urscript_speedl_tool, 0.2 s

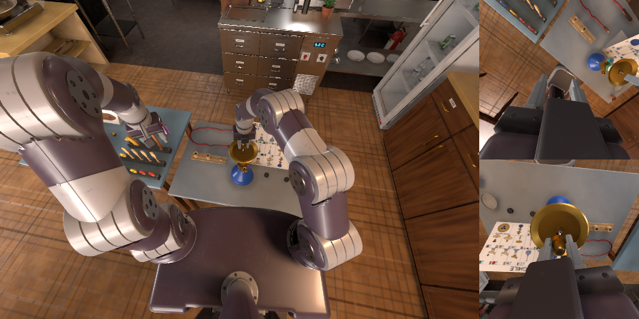R 19 720 484, 0 100 0, -100 0 -8, 27. L -297 535 379, -4 99 14, 94 -1 33, 46. Base. Camera 1116, 0 87 49, 100 0 0

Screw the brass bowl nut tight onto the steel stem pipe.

speedl(in_tool([-0.003, 0.004, 0.013, 0.00, 0.00, 0.00]), a=5) # right
rq_move(207) # right
speedl(in_tool([0.000, 0.000, 0.000, 0.00, 0.00, 0.00]), a=5) # left
rq_move(130) # left
set_base([0.000, 0.000, 0.00])
